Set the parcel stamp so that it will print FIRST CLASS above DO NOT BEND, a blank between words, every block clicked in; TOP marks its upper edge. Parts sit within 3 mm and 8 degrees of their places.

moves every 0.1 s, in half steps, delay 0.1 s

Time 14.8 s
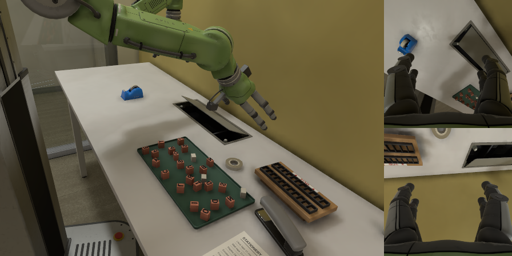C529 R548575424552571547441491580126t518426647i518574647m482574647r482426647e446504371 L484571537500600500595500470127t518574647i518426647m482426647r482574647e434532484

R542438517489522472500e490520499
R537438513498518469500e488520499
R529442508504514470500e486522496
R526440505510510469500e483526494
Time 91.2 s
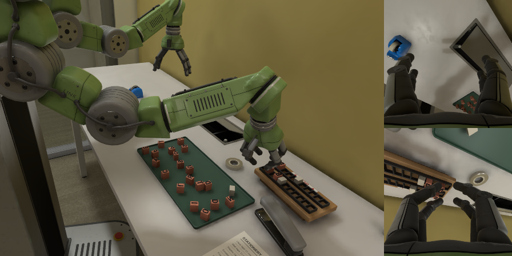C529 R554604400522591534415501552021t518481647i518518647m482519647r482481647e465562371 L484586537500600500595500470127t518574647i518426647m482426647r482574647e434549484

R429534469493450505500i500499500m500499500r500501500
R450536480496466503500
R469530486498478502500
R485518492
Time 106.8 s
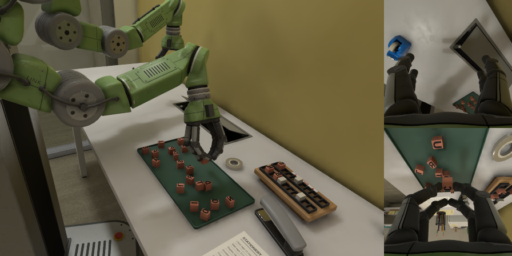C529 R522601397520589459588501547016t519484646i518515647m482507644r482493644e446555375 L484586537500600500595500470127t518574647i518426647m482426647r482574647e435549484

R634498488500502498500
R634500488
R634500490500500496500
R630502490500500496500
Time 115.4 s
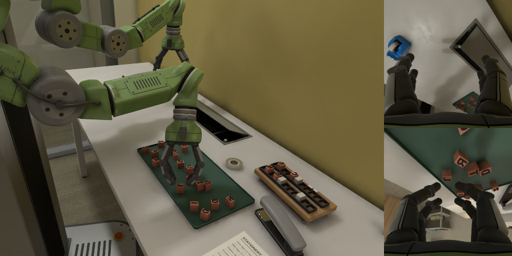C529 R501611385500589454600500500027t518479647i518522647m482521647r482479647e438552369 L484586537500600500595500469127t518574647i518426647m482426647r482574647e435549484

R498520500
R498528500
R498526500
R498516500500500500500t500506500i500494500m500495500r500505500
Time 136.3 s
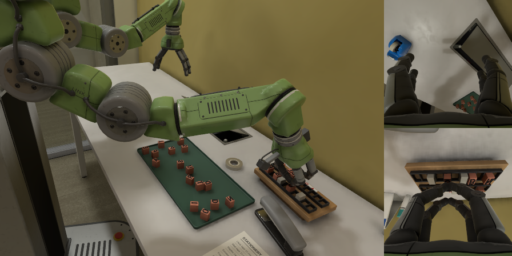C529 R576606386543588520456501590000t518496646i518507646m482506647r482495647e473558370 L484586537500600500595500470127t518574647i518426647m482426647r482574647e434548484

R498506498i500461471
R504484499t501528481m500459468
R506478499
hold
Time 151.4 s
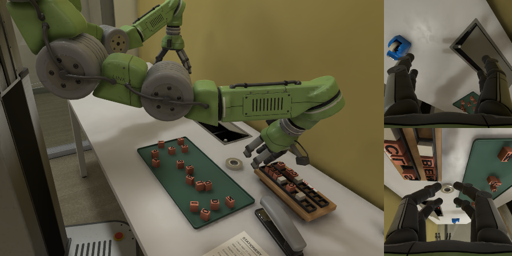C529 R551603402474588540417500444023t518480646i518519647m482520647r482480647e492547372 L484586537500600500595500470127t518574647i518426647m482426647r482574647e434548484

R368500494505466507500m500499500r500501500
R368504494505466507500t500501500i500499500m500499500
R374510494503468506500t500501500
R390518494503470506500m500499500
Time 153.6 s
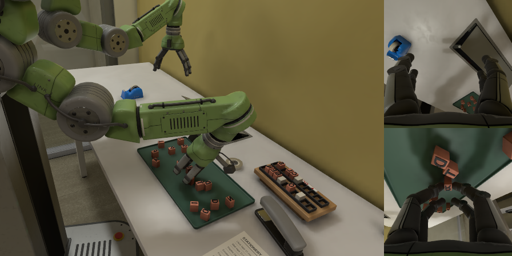C529 R505617399461589526445500416012t518487647i518515647m482513647r482487647e453560371 L484586537500600500595500470127t518574647i518426647m482426647r482574647e434548484

Rt500507497i500490496m500492496r500508496
Ri500491497
hold
R500494498i500491497m500497499r500503499
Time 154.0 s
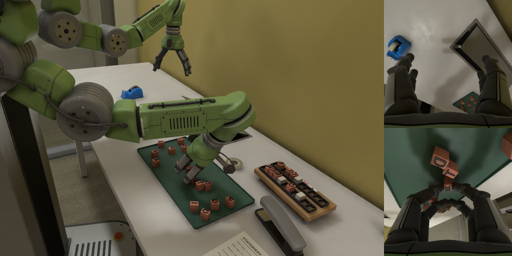C529 R505617399461589526445500416010t518488646i518514646m482507644r482493644e453560371 L484586537500600500595500470127t518574647i518426647m482426647r482574647e434548484

R500488498
R498478500
R498466500
R502456498500504500500
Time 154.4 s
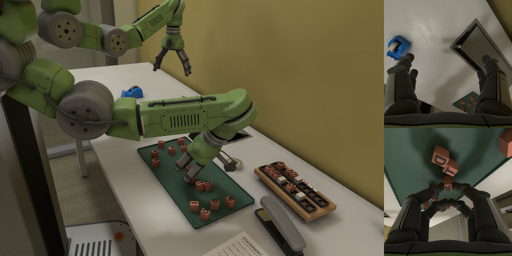C529 R505615399461589526445500417010t518488646i518514646m482507644r482493644e453558371 L484586537500600500595500470127t518574647i518426647m482426647r482574647e434548484

R512446498500510500500
R529446494500522502500
R550456490500536502500
R572472487500554500500
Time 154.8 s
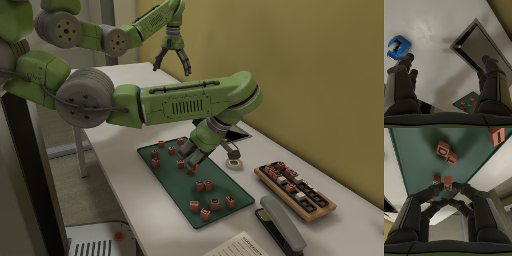C529 R508605399464589529438500421010t518488646i518514646m482507644r482493644e454551371 L484586537500600500595500470127t518574647i518426647m482426647r482574647e434548484

R595486484500570500500
R609494479500580500500
R618498476500588498500
R622498477498590498500
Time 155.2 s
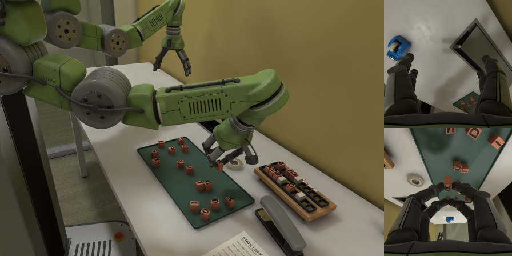C529 R528601396479588542409499458010t518488646i518514646m482507644r482493644e463551369 L484586537500600500595500470127t518574647i518426647m482426647r482574647e434548484

R622498475498592498500
R622500473499592496500
R622500473499592496500
R620500473499590496500
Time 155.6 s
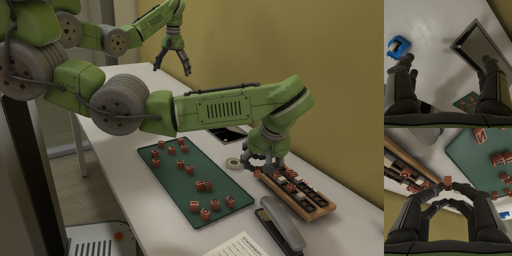C529 R555601392509589545403498523010t518488646i518513646m482507644r482493644e472553367 L484586537500600500595500470127t518574647i518426647m482426647r482574647e434548484

R616502474498588498500
R604506477498578498500
R585506480499564496500
R560504485499548496500
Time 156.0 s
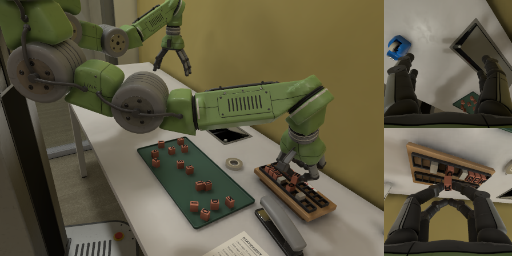C529 R580602386533589531433498574010t518488646i518513646m482507644r482493644e482551368 L484586537500600500595500470127t518574647i518426647m482426647r482574647e434548484

R535500490498530498500
R517500494498516498500
R506500497498508498500
R500502500
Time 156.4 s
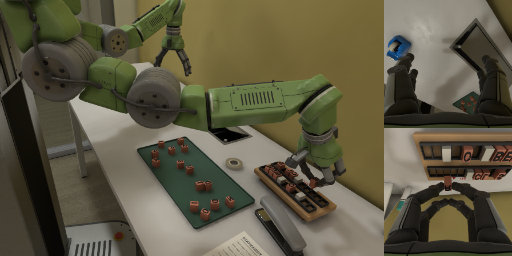C529 R589602384541589522454500589010t518488646i518513646m482507644r482493644e487549369 L484586537500600500595500470127t518574647i518426647m482426647r482574647e434548484

hold
hold
R498500500
hold
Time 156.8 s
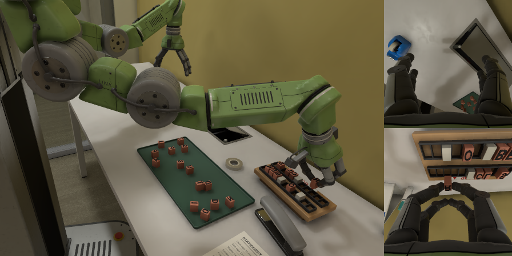C529 R590603384541589521455500589010t518488646i518513646m482507644r482493644e487550369 L484586537500600500595500470127t518574647i518426647m482426647r482574647e434548484

R498504498t500514494i500481492m500487494r500513494
R498512498t500523487i500468482m500474484r500526484
R498518498t500529482i500461474m500468477r500533477
R498518498i500461474m500468477
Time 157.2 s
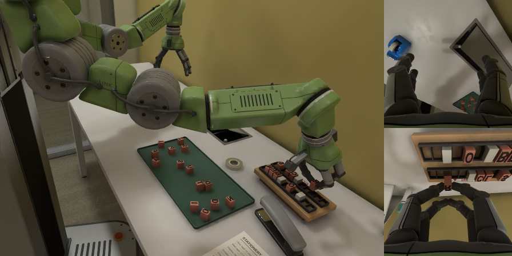C529 R590605384541589521455500589008t518489646i518513645m482505643r482495643e487550369 L484586537500600500595500470127t518574647i518426647m482426647r482574647e434548484

R498516498i500460474r500532477
R496514498
R498508500
R498506500
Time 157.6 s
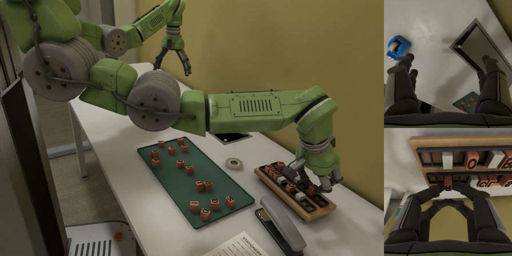C529 R590608383541589521455500589007t518490645i518513645m482505643r482495643e487551369 L484586537500600500595500470127t518574647i518426647m482426647r482574647e434548484

R498506500
hold
R498500500
hold
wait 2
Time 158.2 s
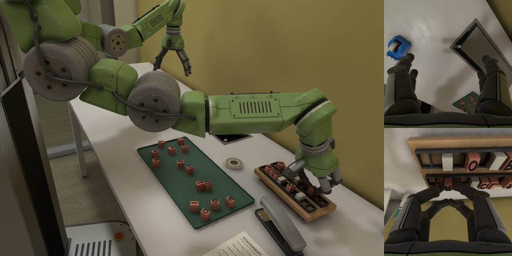C529 R590609383541589521455500589007t518490645i518513645m482505643r482495643e487551369 L484586537500600500595500470127t518574647i518426647m482426647r482574647e434548484

hold
R496496500
hold
hold
hold
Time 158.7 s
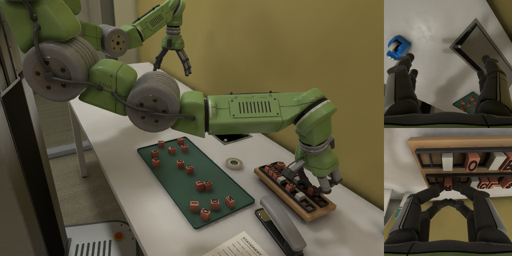C529 R590609383541589521455500589007t518490645i518513645m482505643r482495643e486551369 L484586537500600500595500470127t518574647i518426647m482426647r482574647e434548484

Rt500515493i500477489m500482490r500518490
Rt500499500i500499500m500499500r500501500
Ri500501500m500501500r500499500
Rt500499500i500501500m500501500r500499500
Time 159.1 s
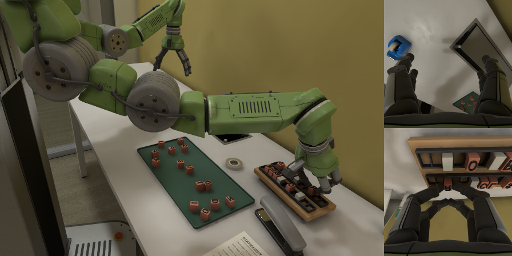C529 R590609383541589521455500589010t518488646i518514646m482506644r482494644e486551369 L484586537500600500595500470127t518574647i518426647m482426647r482574647e434548484

Rt500499499i500501499m500501499r500499499
R498496500t500498500i500502500m500502500r500498500
Rt500498500i500502500
R498494500i500502500
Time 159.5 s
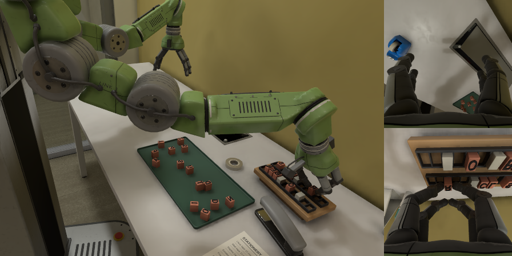C529 R590609383541589521455500589014t518486646i518516646m482508644r482492644e486551369 L484586537500600500595500470127t518574647i518426647m482426647r482574647e434548484

R498488498t500498500i500501500m500505501r500494501
R498482498t500501501i500499501m500503503r500497503
R498480498t500503501i500497501m500501503r500500503
R496480500i500496501r500501502
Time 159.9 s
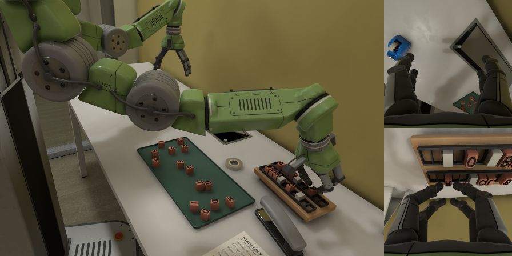C529 R590606383541589521455500589016t518485646i518517646m482512646r482488646e486551369 L484586537500600500595500470127t518574647i518426647m482426647r482574647e434548484

Rt500505500i500495500m500496500r500505500
Rt500505500i500494500m500495500r500506500
Rt500505500i500494500m500495500r500506500
Rt500505500i500494500m500495500
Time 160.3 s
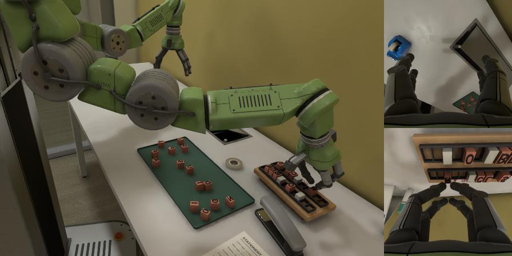C529 R589604383541589521455500589004t518491647i518511647m482508647r482493647e486550369 L484586537500600500595500470127t518574647i518426647m482426647r482574647e434548484

Rt500505500i500494500
Rt500504498i500493497m500492497r500508496
R498500500t500514493i500479489m500478488r500522488
R498510500t500509495i500487493m500486493r500514493
R496520500t500503499i500495498m500493498r500507498
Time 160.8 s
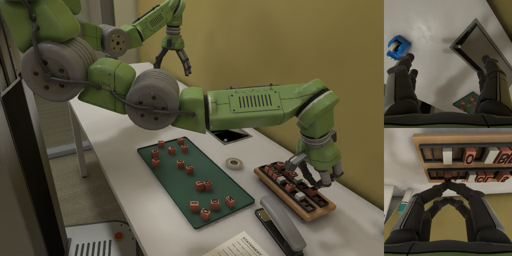C529 R589605383541589521455500589000t518495646i518506647m482506647r482495647e486550369 L484586537500600500595500470127t518574647i518426647m482426647r482574647e434548484

R494524499m500494498r500506498
R490532499t500513493i500481490m500479488r500521488
Rt500525485i500467478m500464475r500535475
R492526497t500531479i500461471m500458467r500544466
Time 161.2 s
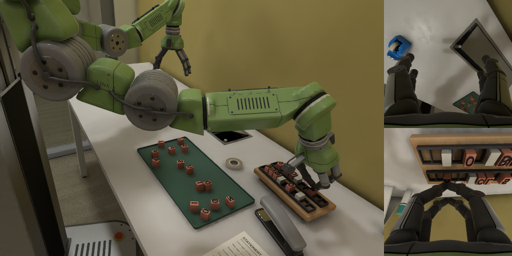C529 R589606384542588521455501589000t518493647i518505645m482506647r482495647e486551369 L484586537500600500595500470127t518574647i518426647m482426647r482574647e434548484

R498504498r500543467
R504482499i500463473
R506476499
Rt501527483i500466476m500462472r500537472
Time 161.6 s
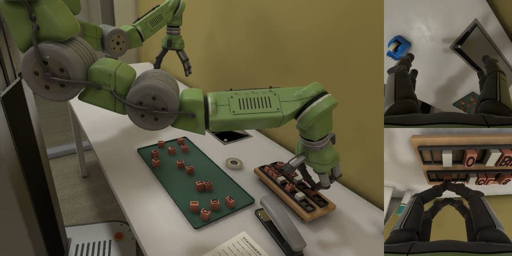C529 R590606383541589520455500589000t518494646i518503644m482505646r482496647e487550369 L485586537500600500595500469127t518574647i518426647m482426647r482574647e434548484

Rt501529480i500463472m500459468r500540468
hold
R496498500t500529481i500463473m500460469
R489500505500496504500t500520488i500474483m500470480r500529480
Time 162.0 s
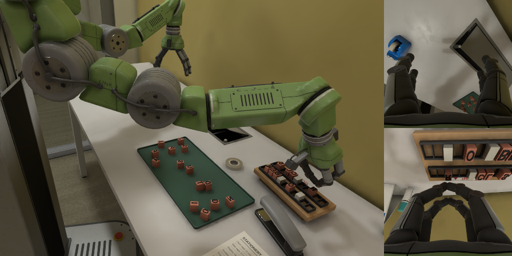C529 R590603383541589521455500589000t519495646i518504645m482505646r482496647e487550369 L484586537500600500595500470127t518574647i518426647m482426647r482574647e434548484

R477500509497490508500t500500496i500497496m500495494r500505494
R455498521495480509500t500486500i500516502m500514500r500485500
R432500530490468513500t500484501i500518503m500517501r500483501
R408500541488458515500t500488502m500515502r500485502
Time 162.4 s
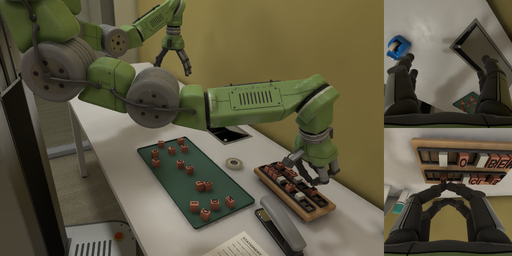C529 R585604386536591522448500585000t518490645i518506643m482507645r482493645e485550370 L485586537500600500595500470127t518574647i518426647m482426647r482574647e434548484

R389500549488448517500i500508501
R374502555486442514500m500503500
R368502556486440512500
R366502556489440511500m500499500r500501500
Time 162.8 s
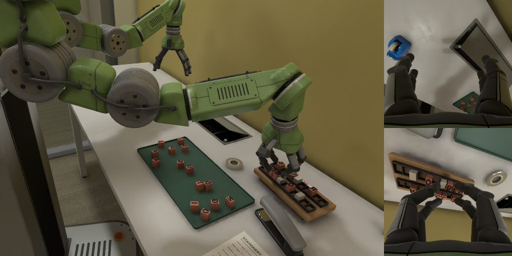C529 R563604395519596522422501562027t518479647i518521647m482522647r482479647e474552373 L484586537500600500595500470127t518574647i518426647m482426647r482574647e434548484

R366502554491440507500r500501500
R365504552493438505500i500499500
R363506552496438503500
R365514550500440504500
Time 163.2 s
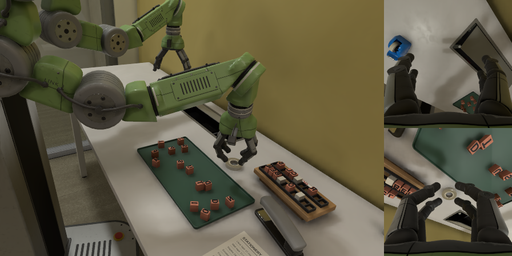C529 R534605406506598519403502523027t518479647i518522647m482521647r482479647e457555374 L484586537500600500595500470127t518574647i518426647m482426647r482574647e434548484

R372522545501444504500
R393526537506452503500
R414526530506460503500
R439522519506472503500
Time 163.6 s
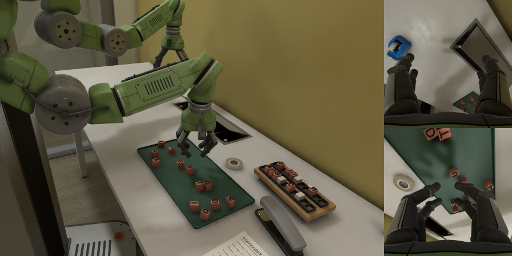C529 R508608416498598520401501484026t518479647i518521647m482521647r482479647e440557370 L484586537500600500595500470127t518574647i518426647m482426647r482574647e434548484

R462516511506484503500
R481508504
R494502501504498502500
hold
